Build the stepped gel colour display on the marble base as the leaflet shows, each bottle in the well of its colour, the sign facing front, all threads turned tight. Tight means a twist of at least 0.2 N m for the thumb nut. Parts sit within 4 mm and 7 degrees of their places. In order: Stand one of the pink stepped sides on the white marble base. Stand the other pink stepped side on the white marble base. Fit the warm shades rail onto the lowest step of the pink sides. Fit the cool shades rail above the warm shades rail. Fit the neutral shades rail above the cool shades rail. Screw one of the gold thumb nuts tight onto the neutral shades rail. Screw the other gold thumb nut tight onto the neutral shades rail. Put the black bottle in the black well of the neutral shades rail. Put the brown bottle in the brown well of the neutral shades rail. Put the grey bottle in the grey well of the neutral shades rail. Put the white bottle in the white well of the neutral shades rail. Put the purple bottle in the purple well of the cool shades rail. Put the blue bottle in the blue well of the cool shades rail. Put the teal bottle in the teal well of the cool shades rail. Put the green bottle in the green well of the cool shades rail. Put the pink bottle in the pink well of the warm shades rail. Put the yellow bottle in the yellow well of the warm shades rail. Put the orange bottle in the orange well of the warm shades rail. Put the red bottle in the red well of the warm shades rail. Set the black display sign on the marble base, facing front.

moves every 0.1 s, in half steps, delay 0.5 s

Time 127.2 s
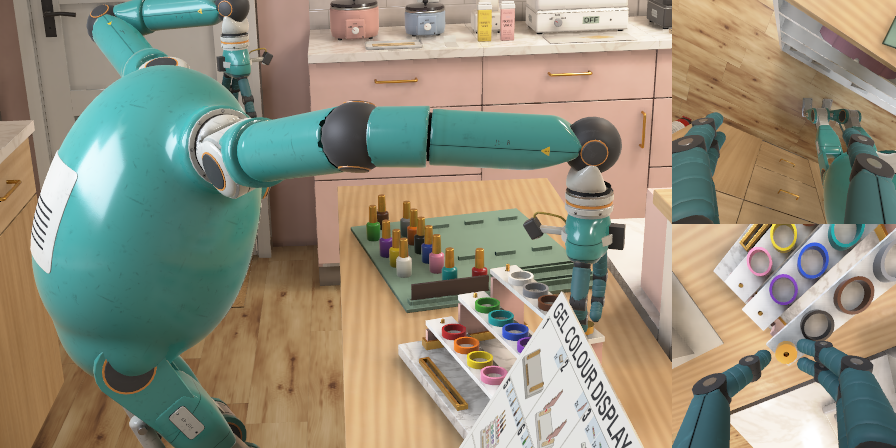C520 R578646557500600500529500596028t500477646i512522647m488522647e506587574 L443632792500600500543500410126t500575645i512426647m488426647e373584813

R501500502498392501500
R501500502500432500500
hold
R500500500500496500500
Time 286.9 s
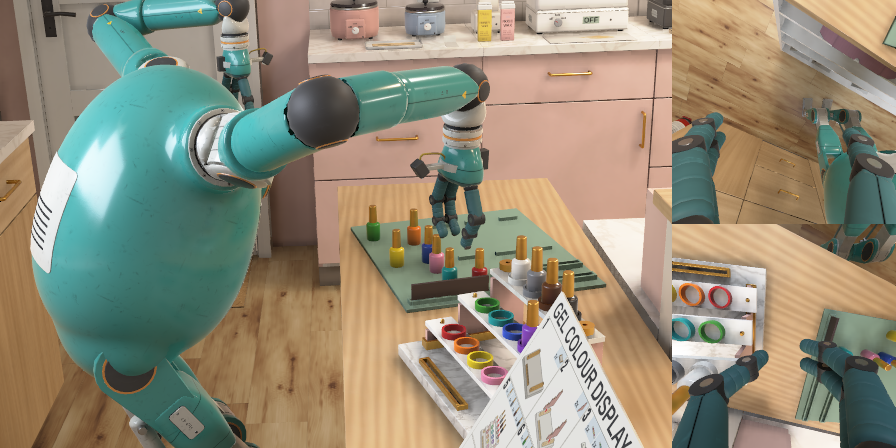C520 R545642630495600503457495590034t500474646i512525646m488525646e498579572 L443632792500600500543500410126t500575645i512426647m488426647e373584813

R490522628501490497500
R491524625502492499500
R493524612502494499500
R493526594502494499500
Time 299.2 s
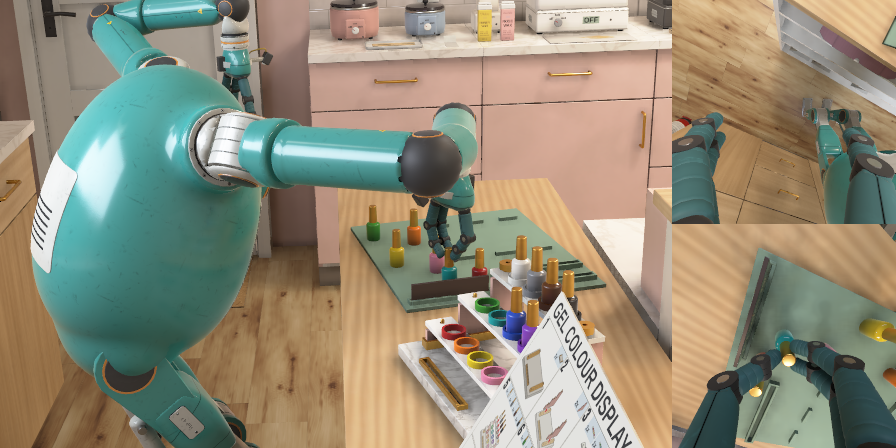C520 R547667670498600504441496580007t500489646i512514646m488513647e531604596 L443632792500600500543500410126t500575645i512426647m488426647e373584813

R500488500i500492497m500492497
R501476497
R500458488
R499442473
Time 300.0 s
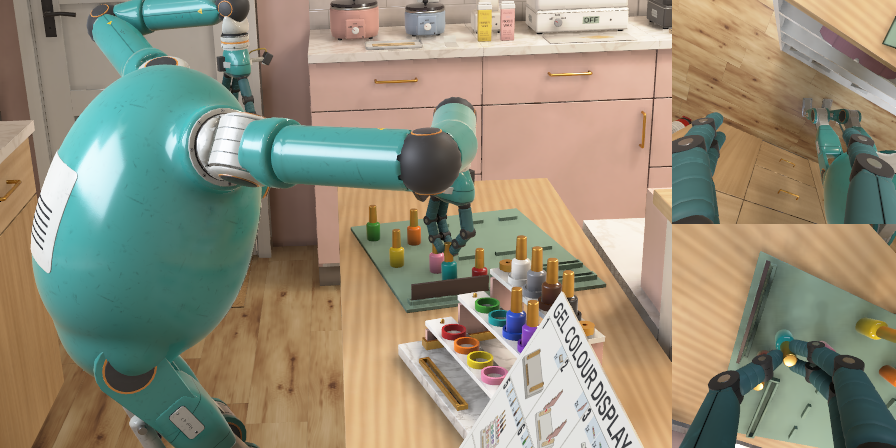C520 R547663670497600504441495580005t500491645i512514646m488512646e530603596 L443632792500600500543500410126t500575645i512426647m488426647e373584813

R495456378500492500500
R495458378500490500500
R500458378498490501500e401452467
R505458380498490501500e415466477
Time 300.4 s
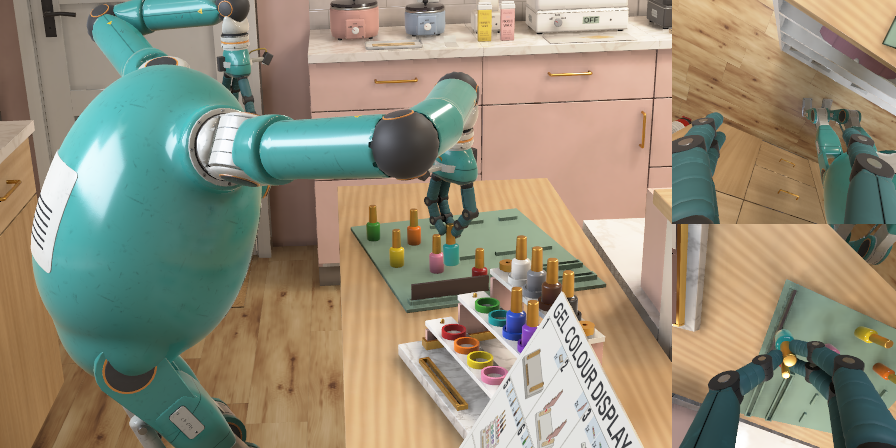C520 R546650655498600504440495580004t500491645i512514646m488512646e522594586 L443632792500600500543500410126t500575645i512426647m488426647e373584813

R515458381498490501500e437478486
R526458379498490501500
R539466383498490501500
R549480392498492501500
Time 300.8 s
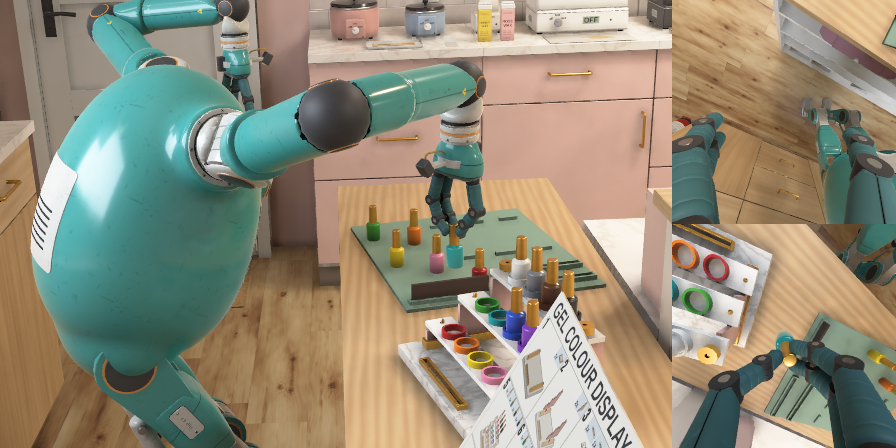C520 R545640629497600504435495576004t500491645i512513646m488512646e499579573 L443632792500600500543500410126t500575645i512426647m488426647e372584813

R542516421
R528548452
R515548478
R505532493
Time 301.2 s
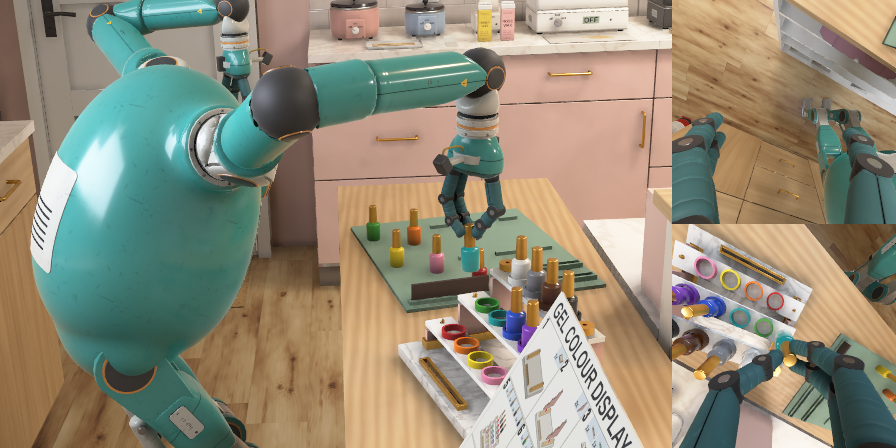C520 R549631603496600504430494571004t500491645i512513646m488512646e484574569 L443632792500600500543500410126t500575645i512426647m488426647e372584813

R502520499
R500514500
R501508502
R500504500
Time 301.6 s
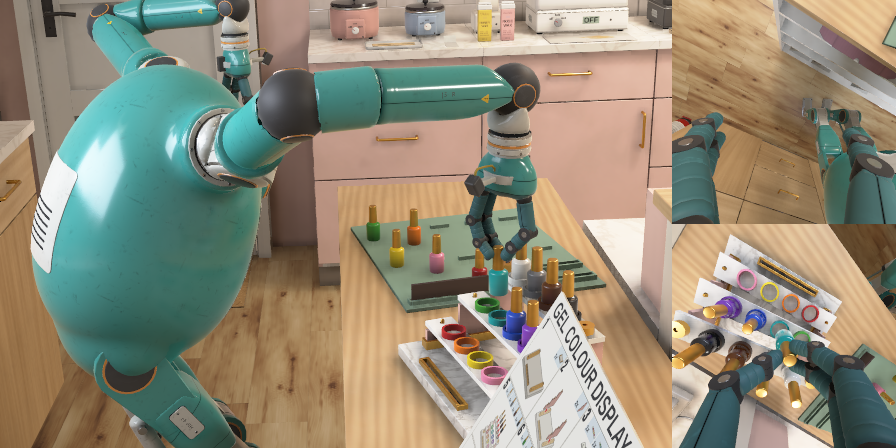C520 R556636588495600504428494569004t500491645i512513646m488512646e486574569 L443632792500600500543500410126t500575645i512426647m488426647e372584813

R500502500
hold
hold
hold
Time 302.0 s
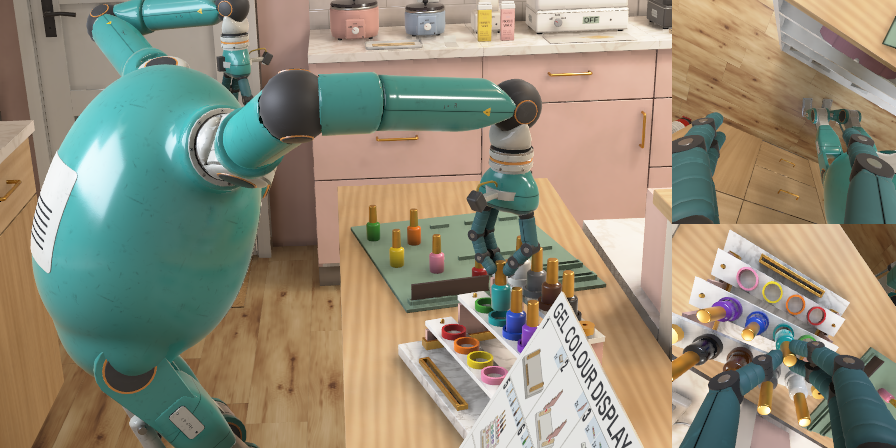C520 R557640587496600503428495569004t500491645i512513646m488512646e486575569 L443632792500600500543500410126t500575645i512426647m488426647e372584813

hold
R500502500
R502506499504500502500
R503510498505500504500
R502512496505500504500
R501512497
R500512500
R501512502
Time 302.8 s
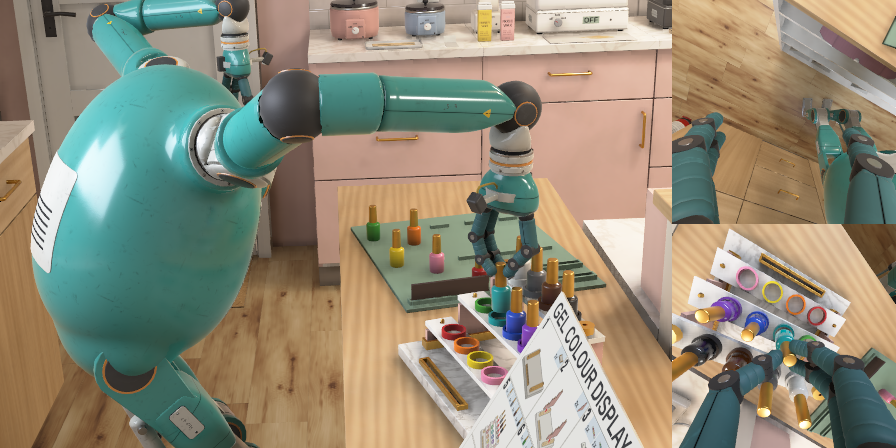C520 R557640587496600503428495569004t500491645i512513646m488512646e486575569 L443632792500600500543500410126t500575645i512426647m488426647e373584813

R500510500
R500508500
hold
R500502500
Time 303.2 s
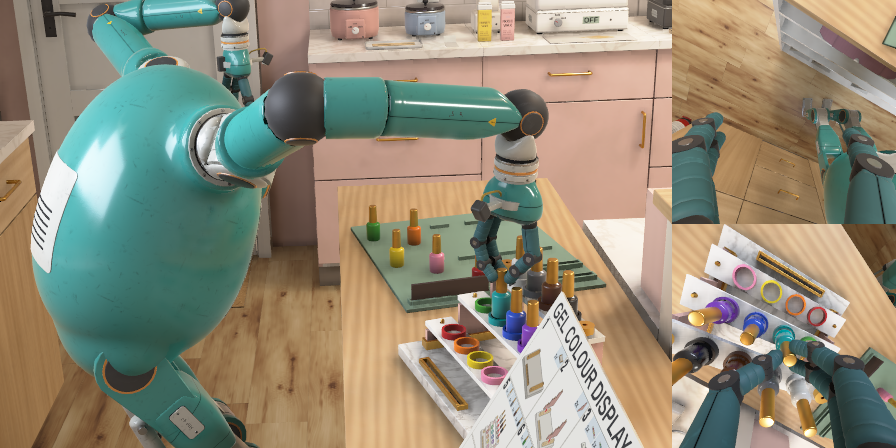C520 R557643587493600507428491569004t500491645i512513646m488512646e488576569 L443632792500600500543500410126t500575645i512426647m488426647e373584813

hold
hold
Rt500504499i500496499m500496499
R500502500t500501500i500499500m500499500
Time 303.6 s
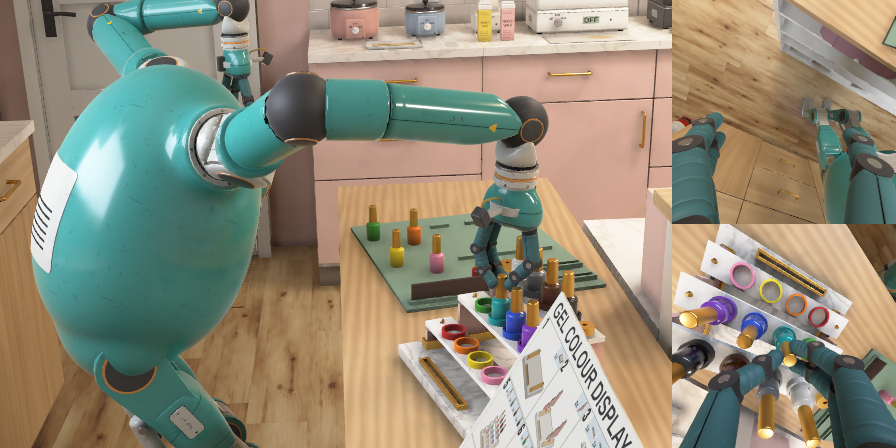C520 R557645587493600506428491569004t500491645i512513646m488512646e488576569 L443632792500600500543500410126t500575645i512426647m488426647e373584813

Rt500499500i500501500m500501500
Rt500498500i500503500m500503500
R500500500t500496500i500504500m500504500
R500496500t500490500i500508500m500508500
R500488500t500485500i500513500m500513500
R498476501t500488500i500509500m500509500
R494456510i500503500m500505500
R485444527
R467456563
R448476594
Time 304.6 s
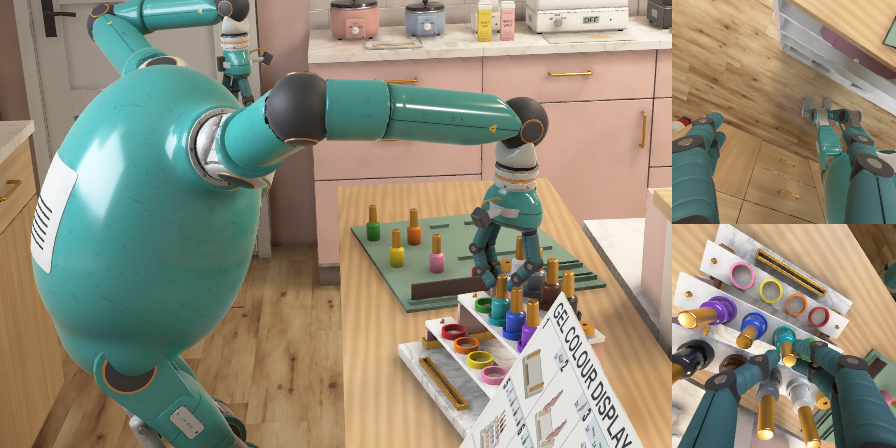C520 R557645587493600506428491569014t500486646i512518646m488516647e488576569 L443632792500600500543500410126t500575645i512426647m488426647e373584813

R439498611500502500500e486498496
R439512615500504500500
R444520615
R447522617501504502500
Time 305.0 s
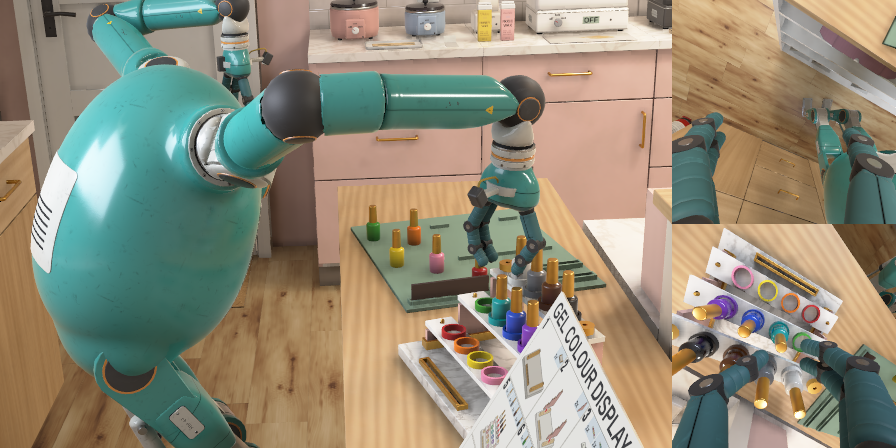C520 R556636590494600507428491569034t500474646i512526646m488525647e487575569 L443632792500600500543500410126t500575645i512426647m488426647e373584813

R454522621503506501500
R457522623502506499500
R465522624500504500500
R470522625500504500500
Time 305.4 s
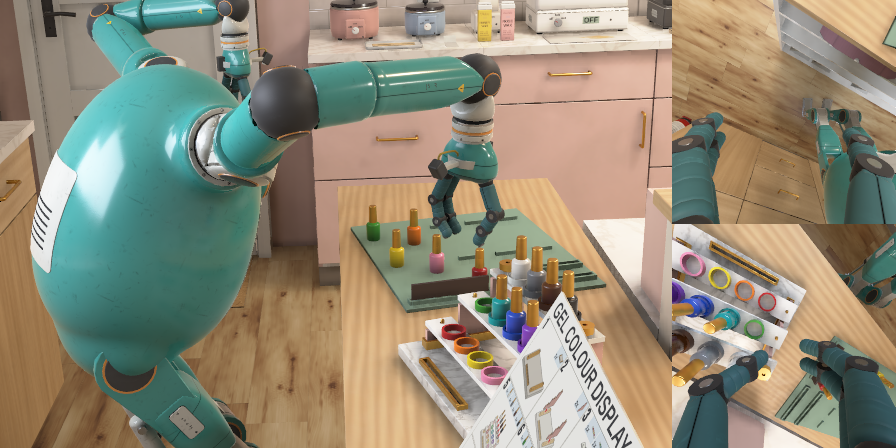C520 R544634612494600506429492570034t500474646i512525646m488525647e484574569 L443632792500600500543500410126t500575645i512426647m488426647e373584813

R474522625503506501500e626566576
R475520627503506501500e619558596
R475520627500506500500
R475520627500506500500
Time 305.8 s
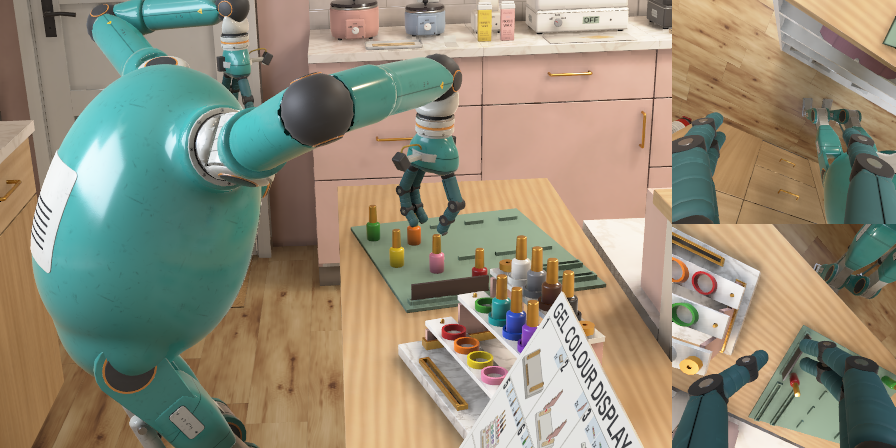C520 R534639637495600505431493572034t500474646i512525646m488525647e496578572 L443632792500600500543500410126t500575645i512426647m488426647e373584813

R475520627500506500500
R474522625500506500500
R473522626502506499500
R475520627502504499500e525516637
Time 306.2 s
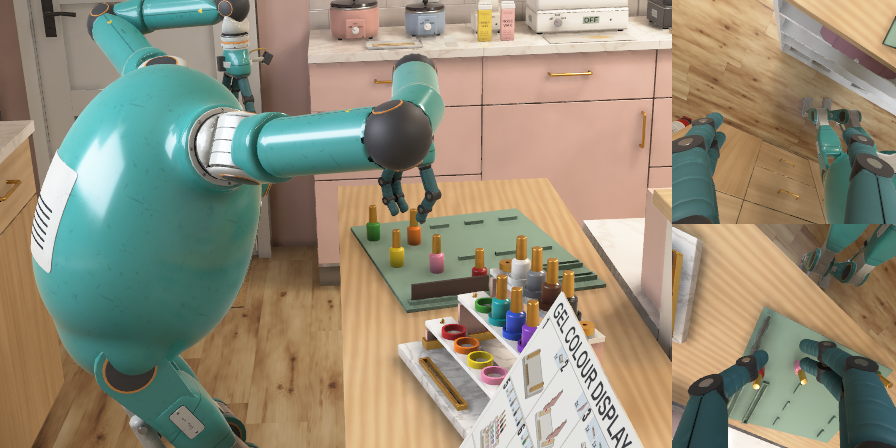C520 R528644665496600505434493575034t500474646i512525646m488525647e523591587 L443632792500600500543500410126t500575645i512426647m488426647e373584813

R475520627500504500500
R476520624
R477522610502502499500
R483524588502502499500
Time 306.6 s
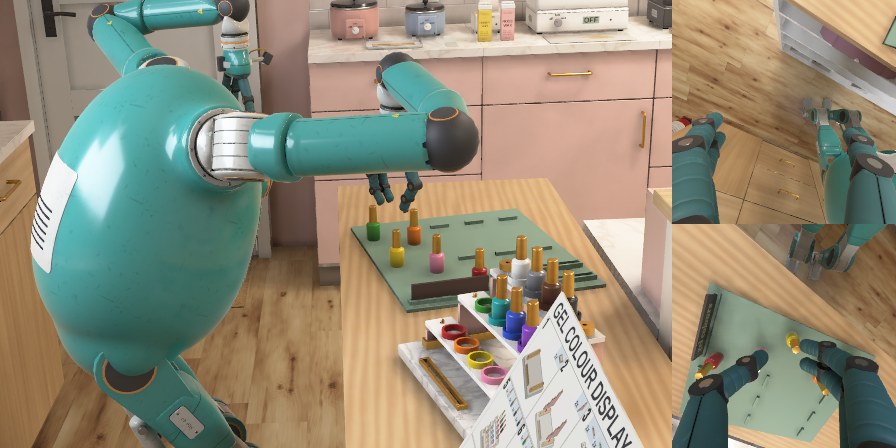C520 R523648692496600504437495578034t500474646i512525646m488525647e540601617 L443632792500600500543500410126t500575645i512426647m488426647e373584813

R489524554
R496524525
R499516507
hold
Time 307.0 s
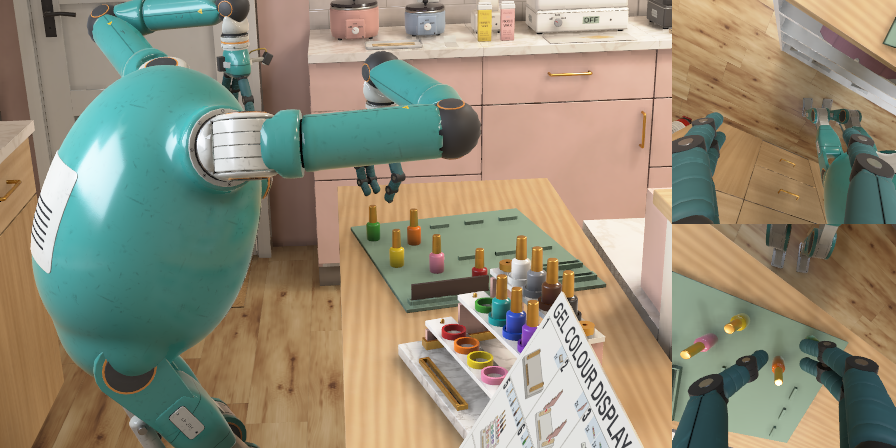C520 R517653719497600503440495580034t500474646i512525646m488525647e543605647 L443632792500600500543500410126t500575645i512426647m488426647e373584813

hold
hold
hold
R502506499t500505500i500496501m500495500
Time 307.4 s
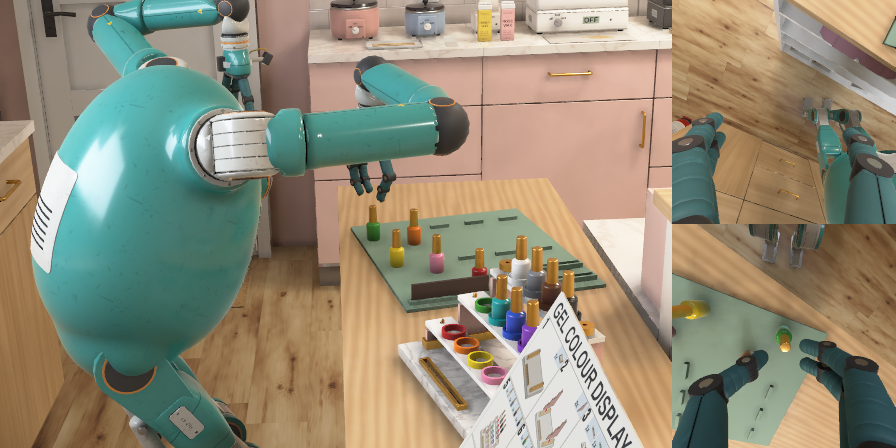C520 R514658732497600503440496580034t500474646i512525646m488525647e541608660 L443632792500600500543500410126t500575645i512426647m488426647e373584813

R502516499
R500528500t500505500i500496500m500495500
R500534500500502500500t500505500i500494500m500495500
R500530500t500505500i500494500m500495500
R500520500t500505500i500495500m500495500
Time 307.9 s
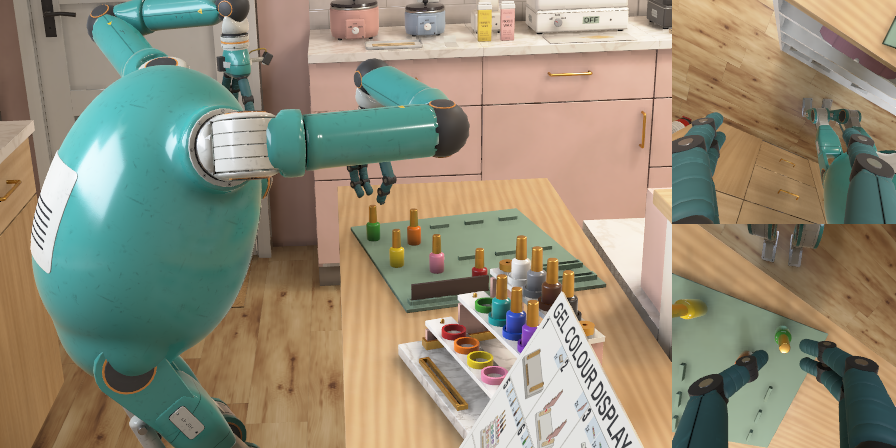C520 R515659733497600504440495580034t500474646i512525646m488525647e541608660 L443632792500600500543500410126t500575645i512426647m488426647e373584813

R500510500t500505500i500494500m500495500
Rt500505500i500494500m500495500
Rt500505500i500495500m500495500
Rt500505500i500494500m500495500
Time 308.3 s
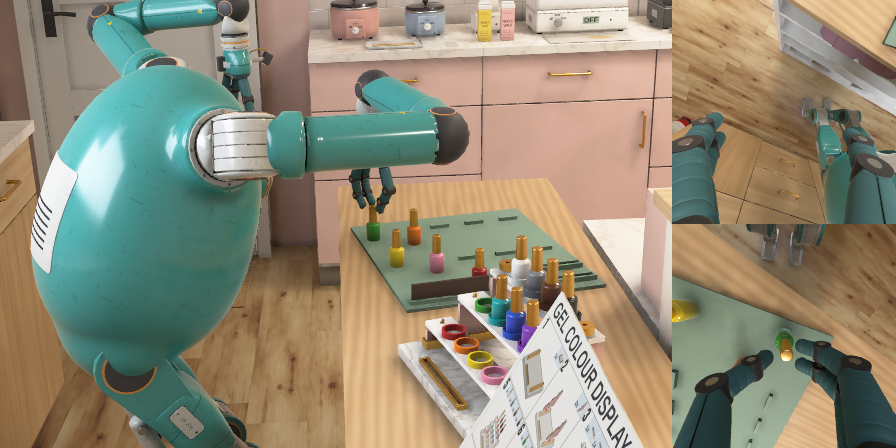C520 R515665732497600504441495581021t500481646i512519647m488519647e541611660 L443632792500600500543500410126t500575645i512426647m488426647e373584813

Rt500500499i500494500m500499500
Rt500503498i500497498m500497498
Rt500507496i500495497m500495497
Rt500509497m500495498
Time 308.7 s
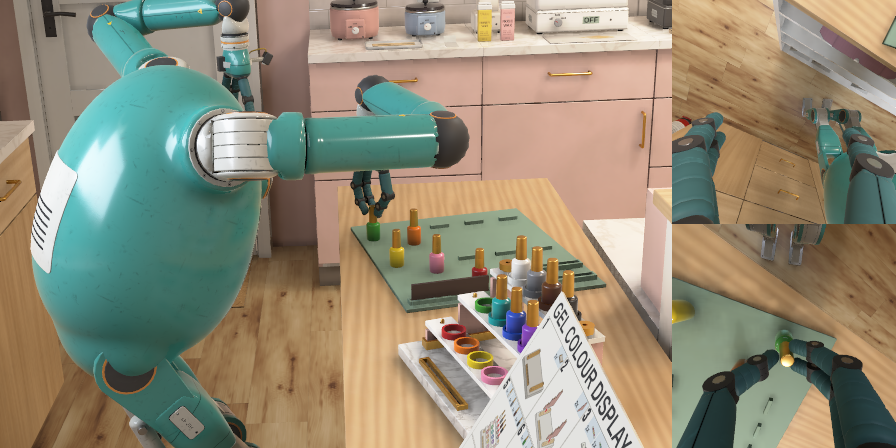C520 R515667732497600504441495581009t500486646i512513647m488513647e541613660 L443632792500600500543500410126t500575645i512426647m488426647e373584813

Ri500496498
Rt500507498
R500498500
R500488500i500495498
R498474497
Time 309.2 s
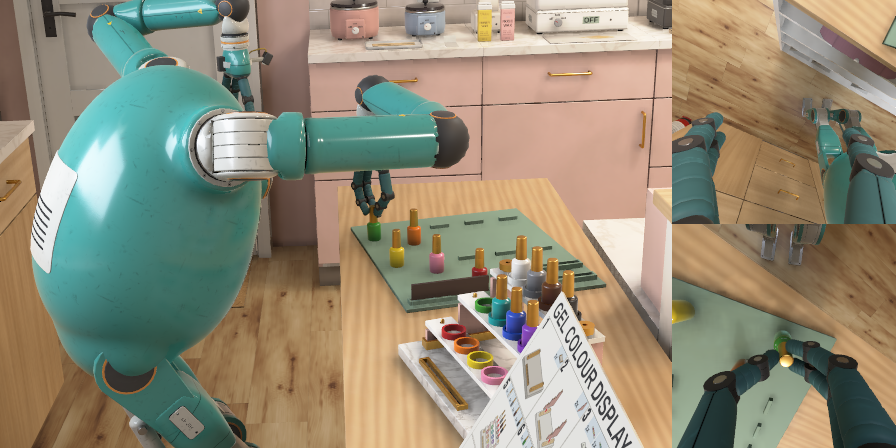C520 R515667732497600504441495581006t500487645i512510647m488511646e541613660 L443632792500600500543500410126t500575645i512426647m488426647e373584813

R495462480
R491452457t500507497m500494498e508468466
R485454421500498500500e513468433
R476464389500496500500i500494498e511474406
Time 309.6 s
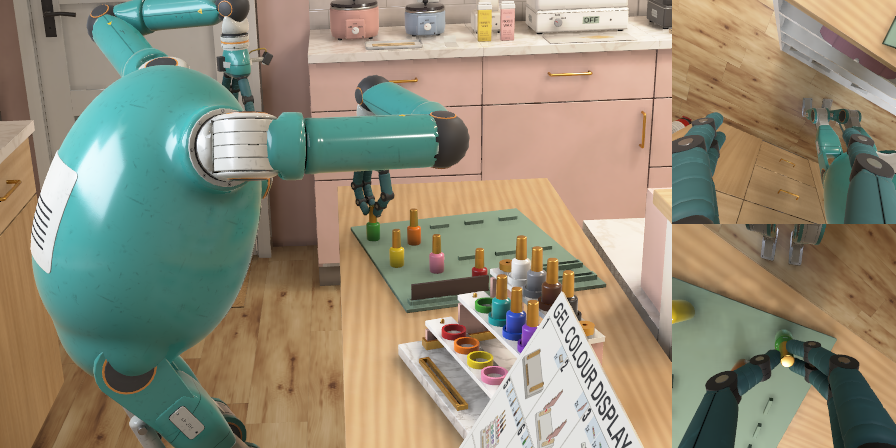C520 R515667732497600504441495581005t500489645i512510647m488512646e541613660 L443632792500600500543500410126t500575645i512426647m488426647e373584813

R475472371498496501500t500508497
R478472365498496501500t500509496i500493497m500493497
R489476364498496501500
R502474366498494501500m500492497
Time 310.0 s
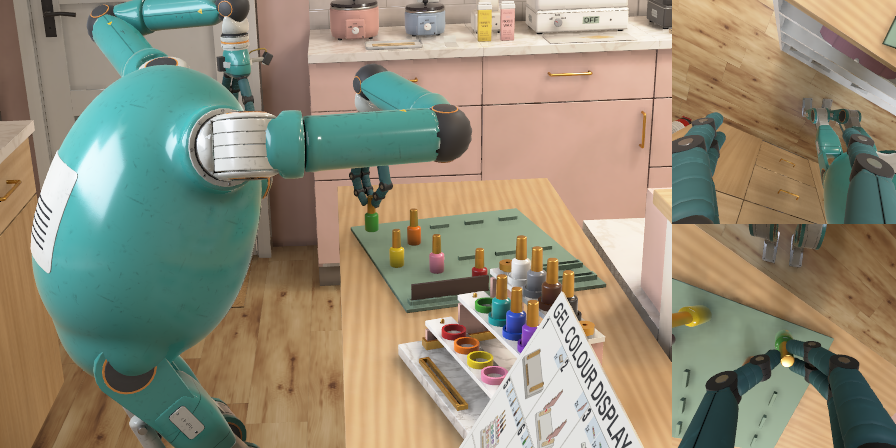C520 R514659728497600504441495581005t500489645i512510647m488512646e542608656 L443632792500600500543500410126t500575645i512426647m488426647e373584813

R519474367498494501500
R534474370498494501500
R551474375497494502500
R558474380497492502500
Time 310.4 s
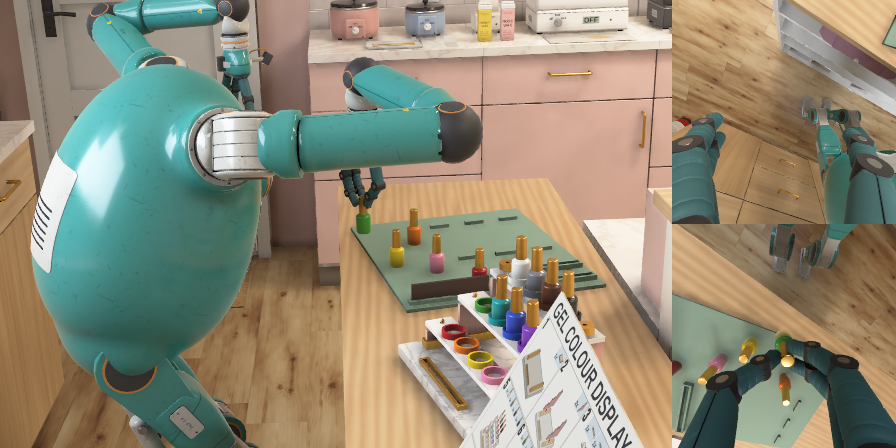C520 R509652702498600505439495579005t500489645i512510647m488512646e543603633 L443632792500600500543500410126t500575645i512426647m488426647e372584813

R563474381498492501500
R566474382499494498500
R567472384499494498500e385442452
R567472384497494499500
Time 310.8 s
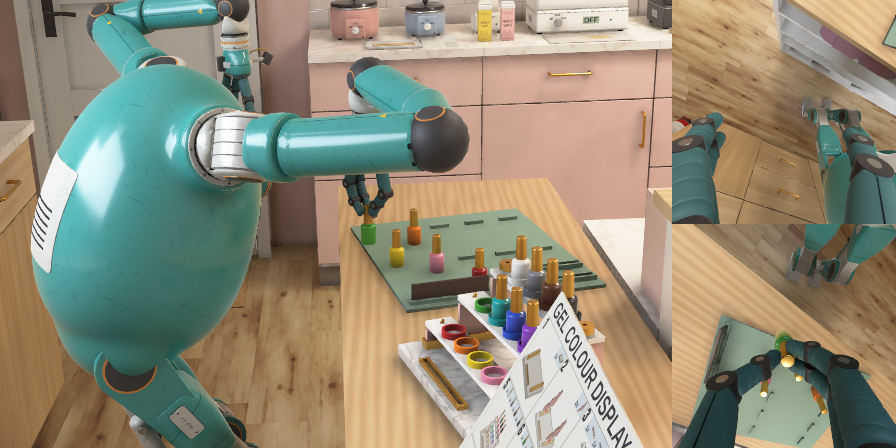C520 R513646674497600505436494576004t500489645i512510646m488511646e531596598 L443632792501600500543500410126t500575645i512426647m488426647e372584813

R567474384497494499500
R568476381497494499500
R568480381
R565488385499496498500
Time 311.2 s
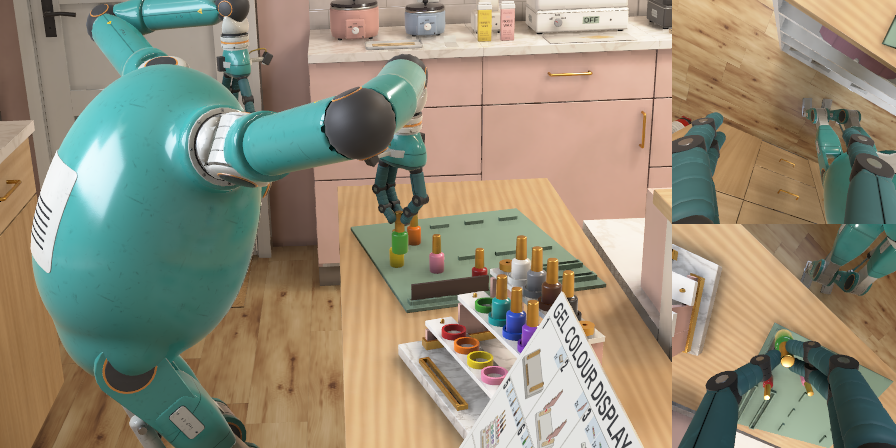C520 R526641647496600504432494573004t500489645i512510646m488511646e503581575 L443632792501600500543500410126t500575645i512426647m488426647e372584813

R555506402
R542522428
R525528458
R512524484
